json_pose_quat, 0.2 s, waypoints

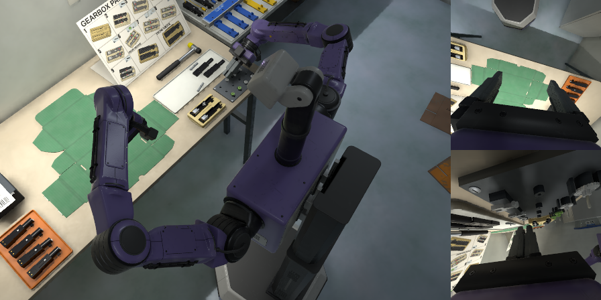R 494 -369 47, 17 85 -50, -98 19 0, 6. L 427 189 309, 0 0 -100, 0 100 0, 94. Base. Camera -108 499 1260, 29 -41 -86, -82 -57 0
{"right": {"position": [0.494, -0.369, 0.047], "rotation": [0.386, -0.550, 0.669, 0.319], "gripper": 0.006}, "left": {"position": [0.427, 0.189, 0.309], "rotation": [0.000, 0.000, 1.000, 0.000], "gripper": 0.094}, "base": [0.000, 0.000, 0.000]}

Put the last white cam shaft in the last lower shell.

{"right": {"position": [0.494, -0.370, 0.039], "rotation": [0.385, -0.553, 0.668, 0.316], "gripper": 0.008}}
